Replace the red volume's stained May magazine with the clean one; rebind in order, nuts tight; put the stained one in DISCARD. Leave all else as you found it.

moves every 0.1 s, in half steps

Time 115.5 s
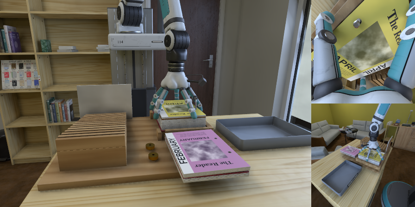C516 R517558431499600500401499485158t500401642i614463627m557579643r443579643l386463627e497404473

Rt500510505
Rt500504502m497495503r504495503
Rt500502501i498500502m497495503l502500502
Rt500508503i497501503m494491504r506491504
Rr505492503l503501503
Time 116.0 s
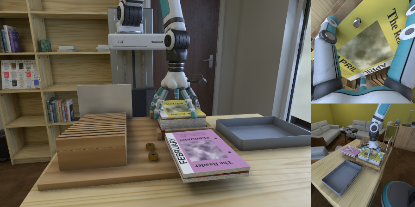C516 R517558431498600500401498485158t500409646i614463627m554575646r446575646l386463628e497404473

Rt500509503i496501504m495492503r504493503
Rt500509503l504501504
Rt500510503i495502504m496492503r504492503
R496496502t500510504i494502505m496491504r505491504l505502505
R496492502t500511503m495490504r506490504l506502505
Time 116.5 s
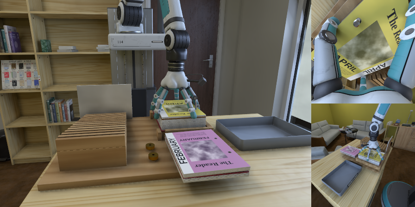C516 R516558431498600500401498485158t500410646i613463628m553575646r447574646l387463629e497404473

R496488502t500512504m495489504r506490504l506502505
R497484503
R498482501t500513504i495502505m494488504r505489504l506502505
R498484501t500515504i494502505r505488504
